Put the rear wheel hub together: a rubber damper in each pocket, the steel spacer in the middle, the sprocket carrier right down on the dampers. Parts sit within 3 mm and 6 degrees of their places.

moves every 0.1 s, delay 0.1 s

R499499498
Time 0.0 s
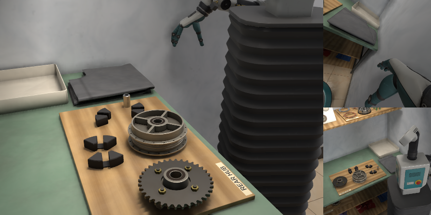C525 R529593602500600500400500498096t515488623i521606624m504606625r487607622l472604602e630558618

hold
Ri501500500r500489501l500498501
Ri502500500m501500500r500458494l502476507
Rm502500500r502436467l506446496
Rm502500500r503447447l507438468
Ri501500500r502476454l504461454
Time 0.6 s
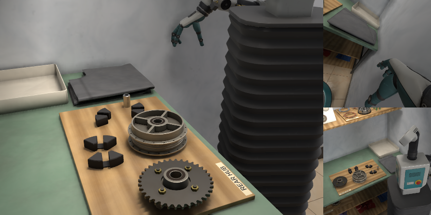C525 R529593602500600500400500498096t515488623i523605624m505606625r488565615l474579609e630558618

Rr501496475l502487462
Rl500501484
Rr500500497l501500495
Rr500500498 B500500502
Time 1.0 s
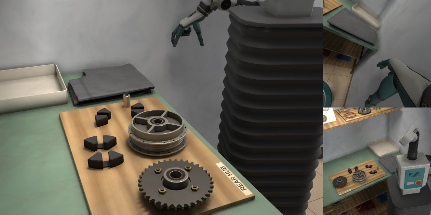C525 R529593602500600500400500498096t515488623i524605624m506606625r490540568l478539562e630558618

Rl500500498 B500501508
Rr500500499 B500502517
Rl500500499 B499503525
B499504533
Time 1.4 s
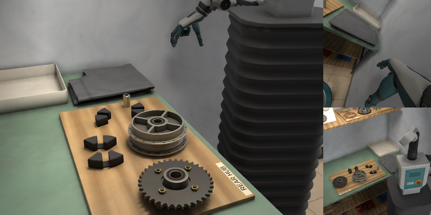C525 R527593600500600500400500495096t515488623i524605624m506606625r490540566l478539560e628558618

B499504542
B499505550
B499506556
B499507563
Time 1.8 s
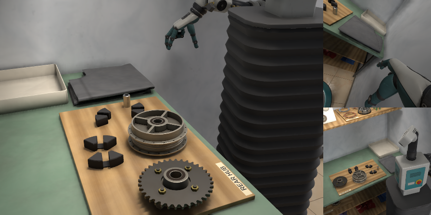C525 R521593590500600500401500484096t515488623i524605624m506606625r490540566l478539560e619558619

B499507569
R499499498 B498508574
B498509578
B498509581
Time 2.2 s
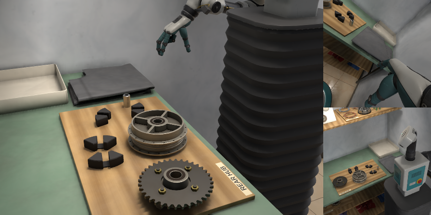C525 R512593572500600500406500466096t515488623i524605624m506606625r490540566l478539560e603558619

B498509586
B498509586
B498510588
B498510588
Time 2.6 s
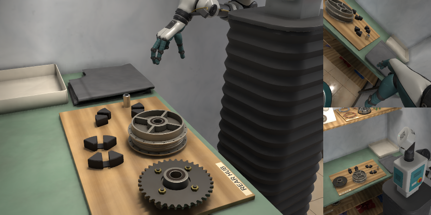C525 R507593547500600500417500444096t515488623i524605624m506606625r490540566l478539560e584558615

B497510588
B497509585
B498509584
B498508581
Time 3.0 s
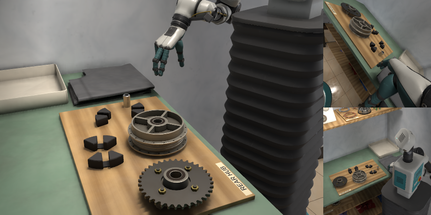C525 R509593520500600500433500426096t515488623i524605624m506606625r490540566l478539560e566558605

B498508577
B498508572
B499507566
B499506560
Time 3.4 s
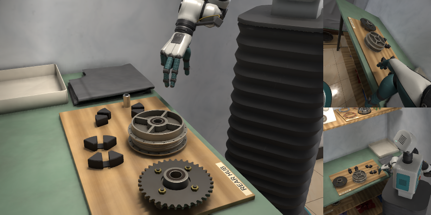C525 R515593498500600500451500413096t515488623i524605624m506606625r490540566l478539560e552558594

B499506553
B499505546
B499504538
B499503530
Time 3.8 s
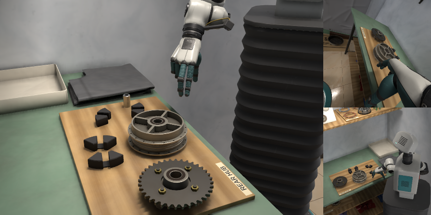C525 R522593483500600500466500406096t515488623i524605624m506606625r490540566l478539560e544558583

B500503522
B500502513
hold
hold
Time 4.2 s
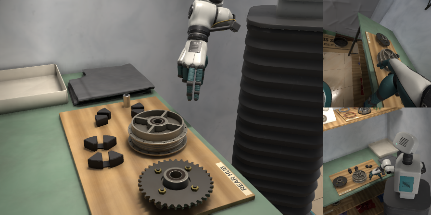C525 R526593477500600500472500404096t515488623i524605624m506606625r490540566l478539560e542558578

hold
R495496494t500508501i500489501m500492500
R488493488t500512501i500485501m500488500
R475491478500499500500t500512501i500486500m500488500
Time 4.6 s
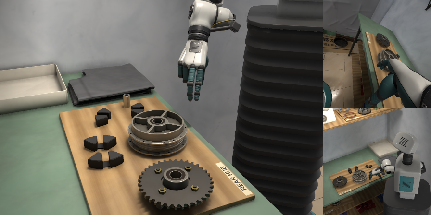C525 R526593477500600500472500404096t515489623i524603625m506605625r490540566l478539560e540557578

R465491470500498500500t500512500i500489500m500488500
R458493464500498500500t500513500i500489500m500488500
R456494462500498500500t500513500i500494500m500488500
R456495462500498500500t500505500i500495500m500495500
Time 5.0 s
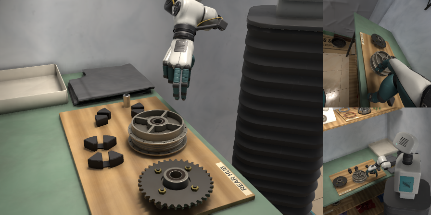C525 R513590467500600500474500403066t515505624i524585625m506589625r490540566l478539560e516547570

R456496463500498501500t500504500m500495500
R456498462500498501500t500506500i500495500
R456500463t500502500i500499500
R456502463499498500500t501510499i500494499m500494499r500501499l501500499
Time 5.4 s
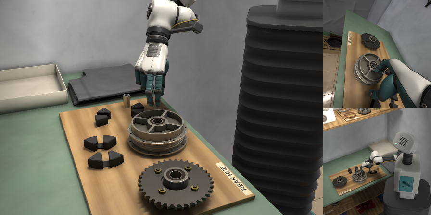C525 R495589453500600501477501403052t515513624i524580625m506581625r490540566l478539560e509549556

R455504464499498501500t500498500i500501500m501500500r500501500l501500500
R456507464500498501500m500501500
R459510466500498501500r500500501
R464515470m500501500
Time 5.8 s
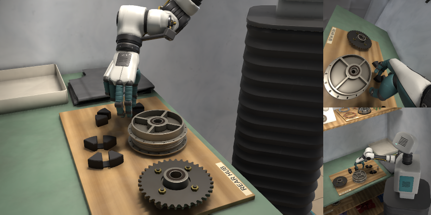C525 R478591439501600500479500402047t515516624i524578625m506579625r490541566l479539560e511555536

R470518476500499501500
R481519484
R490517492
R497513498
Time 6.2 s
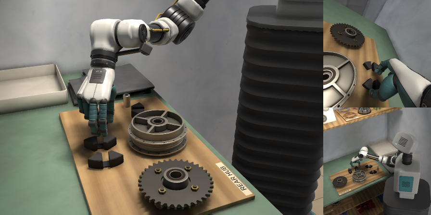C525 R465598428501600501481501402051t515514624i524579625m506580625r490540566l479539560e513555518

R499506500499500501500
hold
hold
hold
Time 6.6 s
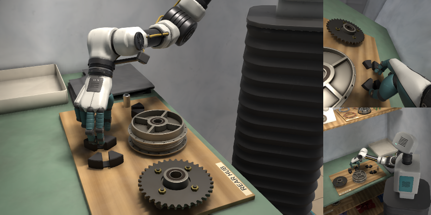C525 R464602428500600500481500402051t515514624i524579625m506580625r490540566l479539560e514555516

hold
hold
R502497501
R503496501
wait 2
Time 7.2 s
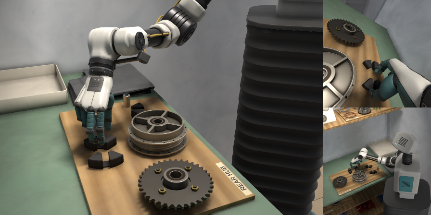C525 R464601428500600500481500402051t515514624i524579625m506580625r490540566l479539560e514556517

hold
R500504500t500506500i500495500m500495500
R499509501
R499512501500501500500i500495500m500495500
R500511501t500504500i500495500m500495500
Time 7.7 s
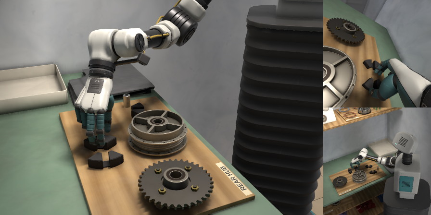C525 R464603428500600500481500402044t515517624i524576625m506576625r490540566l479539560e514556516

R501507501t500499500i500495500m500495500
R501507501i500495500m500495500
Ri500495500m500495500
Ri500495500m500495500
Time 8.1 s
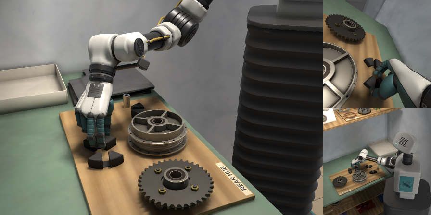C525 R464606428500600500480500402038t515518624i524570625m506571625r490540566l479539560e515556515

Ri500495500m500495500
R502498501i500495500m500501500
Ri500495500
Rt500503500i500499500m500499500
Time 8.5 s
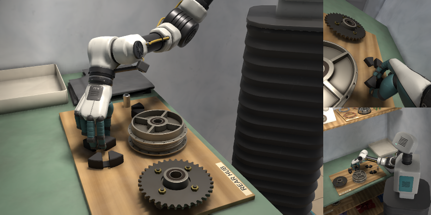C525 R464607428500600500480500402034t515516625i524565626m506567626r490540566l479539560e515556515

Rt501513498i499495498m500493498r500500498l500500499
R501496501t502524495i498490496m499488496r500500497l500500497
R502488501t503531492i498486495m499486495
R502479501500499501500i498485495r500500497
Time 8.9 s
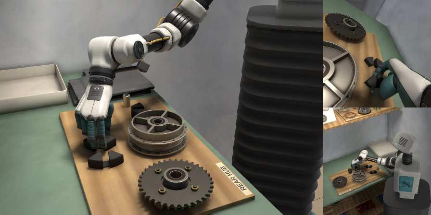C525 R464607428500600500480500402031t515519624i523564625m507565625r490540565l479539559e515556515

R506467503500498501500t502529492i498483495m499488496r500500497l501501497
R512458506500497500500i498481494m500492497
R520455510500495500500m500494498r500500497
R527460515500493500500i498481493m500495498r500500497l500500498
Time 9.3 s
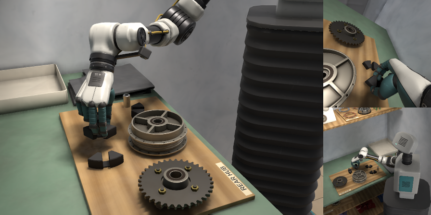C525 R465596429499600500483500402025t514522624i523565626m506559623r490540561l479540555e512555520

R533466518500490500500t507527492i496475491m500498501l500500498
R538472521500489499500i495474491r500501497l500500498
R542481522500488499500
R544488523500488499500t510526492i495474490l500501498
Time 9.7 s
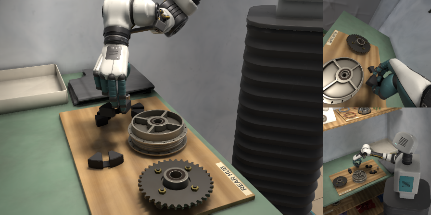C525 R477583435499600500494500400019t511526624i525566627m506554623r490540558l479540553e507551532

R541498522501488499500
R536506519501490499500t509527491i498473489m500501500r499501499
R525514513500493499500
R515517507500496500500
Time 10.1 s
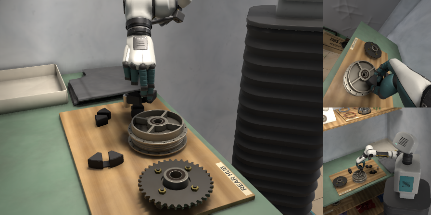C525 R492582444500600500509500400020t514525624i522566627m506553623r490541557l478541551e504546545

R507514503500498500500t507526491i496475490m499494496r500502499l500501500
R503510500
R501505499
R501503499t510524492m500499500
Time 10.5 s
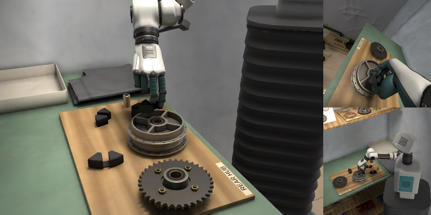C525 R496587446500600500513500401016t512526624i528565627m505549620r490543556l478542551e506549547

Rt510525492i492474489
R501500500
Rt511524492
hold
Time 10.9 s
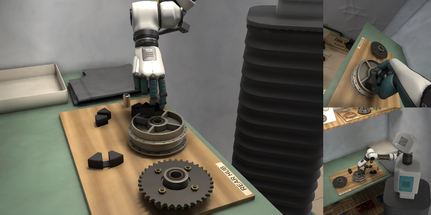C525 R496589446500600500513500401015t512526624i530564626m505549620r490543556l478542551e507550547

Rt512525492i489474489
hold
hold
R501498499t511526491i493474489
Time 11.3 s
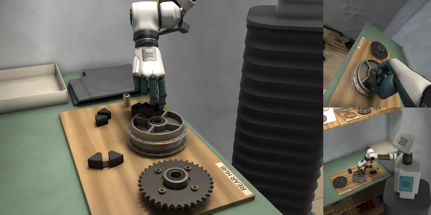C525 R496589446500600500513500401017t515525624i527565627m505548620r490543556l478542551e507550547

hold
R501499499
R501499499t504526491i498474490
Rt500527491
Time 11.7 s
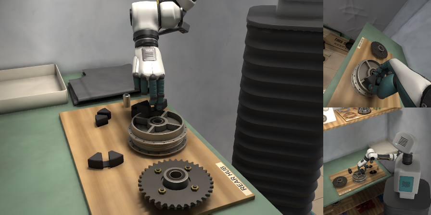C525 R496589446500600500513500401018t523524624i522566627m505548620r490543556l478542551e507550547

hold
R501499501499498501500
R501499502496494503500i493474489m500498499
R500500503494492505500
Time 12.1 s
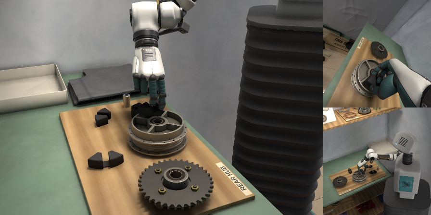C525 R496589446500600500514500401017t516524624i528565627m506549620r490543556l478542551e507550547

R500501503494492505500t507526492m500501500
R501503503496495503500
R501505501t509526492i490474489
R501506500t510527491i490473488m500499500
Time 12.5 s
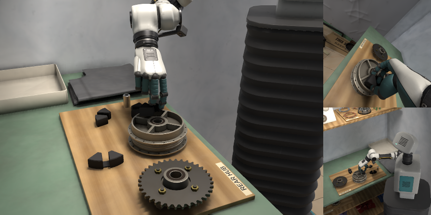C525 R495590447494600492523494403017t515524624i530564626m506549620r490543556l478542551e505546552

R501506499
R501505499
R501503499t507527492i498474490m500501500
Rt503527492i500475490m500501500
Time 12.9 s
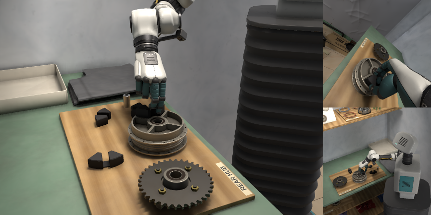C525 R495592447494600492524493403018t521523624i521565626m506548620r490543556l478542551e507548552

R501500500
Rt501528491
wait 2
Rt500494500i501507500l501500500
Rt499490500i500506500
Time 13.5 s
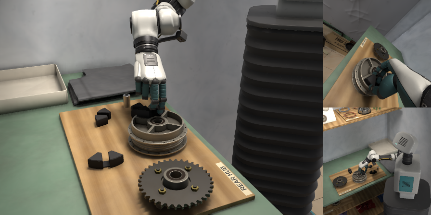C525 R495593447494599492523493403019t520523624i526565627m506548619r490543556l478542551e507548552

Rt499487500
Rt499491500i501507500
Rt500501500i499504500
Rt500505500i497502499
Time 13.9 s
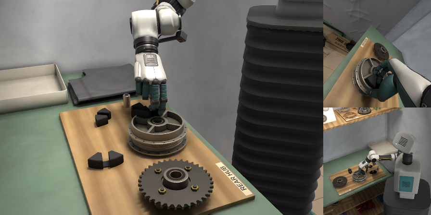C525 R495593447494600492523493403033t519512625i526572627m506549620r490543556l479542551e507548552

Ri496500499
Rt499503500i496499499
Rt499501500i498500500
hold
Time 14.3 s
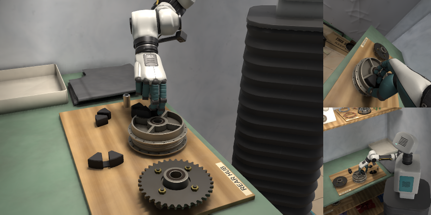C525 R495593447494600492524493403030t519516624i523574625m506549620r490543556l479542551e507548552

Ri499500500
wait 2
R501496499t496504500i503500500m501520505r500497510l501497508
R501493499
R501488499t497503500m500519505
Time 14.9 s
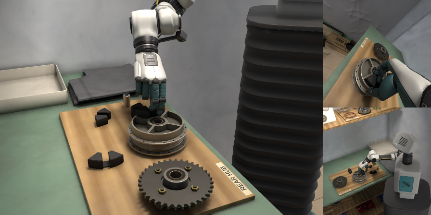C525 R495592447494600492524493403032t517518625i522573626m506557622r490541560l479540554e507548552

R501487500m500516502r500499503l500500503
R501487499500504500500m500508501r500500501
R501490499501510500500m500503500
R501494499502520499500
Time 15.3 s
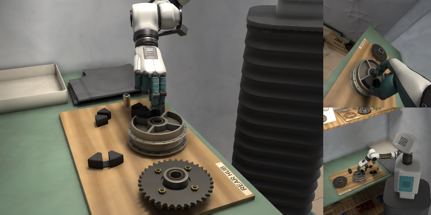C525 R495588447494599492521493402039t515520625i524573626m506575625r490540566l479539559e504544552

R501497499502529498500m500498500
R501499499501535498500
R501499499501537498500
R500499499501537498500
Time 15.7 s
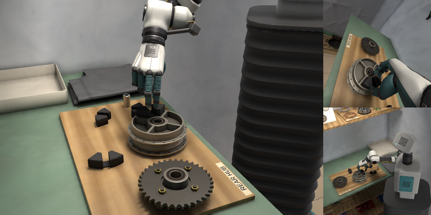C525 R495587447495600496482495402038t515520625i524573626m506573625r490540566l479539559e512553550

R499499499502537498500
R499499499501536498500
R500499499501536498500
R500500499501536498500
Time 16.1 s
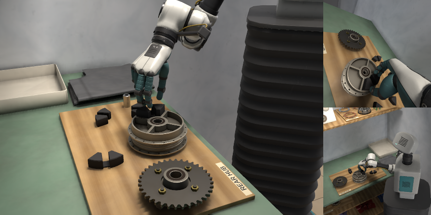C525 R495587447497600499438498422038t515520625i524573626m506573625r490540566l479539559e530567540

R500500499501535498500
R500502500500527499500
R500504500500517499500
R500507500
